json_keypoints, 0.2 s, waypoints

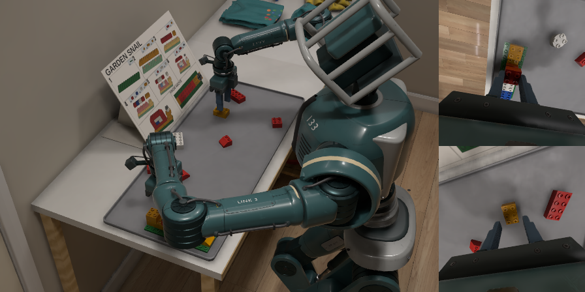R 446 -419 56, -1 0 -100, -21 -98 0, 46. L 469 112 97, 0 1 -100, -19 -98 -1, 30. Base. Camera 73 1073 1188, 19 -73 -65, -97 -25 -1
{"right": {"points": [446.8, -419.0, 176.0, 452.9, -386.8, 56.0, 438.9, -450.9, 56.1]}, "left": {"points": [468.6, 110.3, 216.9, 464.3, 86.9, 96.6, 473.9, 136.4, 97.2]}, "base": [0.0, 0.0, 0.000]}

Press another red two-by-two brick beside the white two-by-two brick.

{"right": {"points": [446.8, -419.1, 176.0, 452.9, -386.9, 56.0, 438.9, -451.0, 56.0]}, "left": {"points": [466.7, 111.4, 206.9, 463.6, 93.7, 86.7, 470.9, 131.8, 87.1]}}
